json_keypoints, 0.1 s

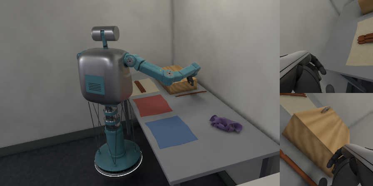R 396 -603 102, 7 -9 -99, 80 60 0, 17, tips 16 24 106, 17 68 106, 6 44 73. L 389 182 113, 0 0 -100, -100 -7 0, 17, tips 17 -24 106, 17 -69 107, 7 -43 74. Base. Camera -1410 -1079 963, 79 43 -44, 44 -89 -8
{"right": {"points": [387.7, -592.7, 221.7, 381.0, -614.2, 102.5, 410.5, -592.1, 102.5], "thumb": [16.5, 24.2, 106.0], "index": [17.2, 68.3, 106.5], "middle": [6.1, 43.8, 72.7]}, "left": {"points": [388.9, 182.2, 233.1, 370.7, 180.6, 113.1, 407.4, 183.0, 113.1], "thumb": [17.4, -24.4, 106.2], "index": [17.5, -69.1, 107.4], "middle": [6.6, -43.2, 73.9]}, "base": [0.0, 0.0, 0.000]}

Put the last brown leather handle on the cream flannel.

{"right": {"points": [391.1, -595.2, 210.6, 384.4, -618.0, 91.4, 415.3, -594.7, 91.5], "thumb": [17.5, 23.2, 106.0], "index": [16.9, 69.1, 107.8], "middle": [6.1, 43.8, 74.6]}, "left": {"points": [388.8, 182.2, 233.0, 370.7, 180.7, 113.0, 407.2, 183.1, 113.0], "thumb": [17.3, -24.4, 106.2], "index": [17.4, -69.2, 107.3], "middle": [6.7, -43.2, 74.0]}, "base": [0.0, 0.2, 0.000]}
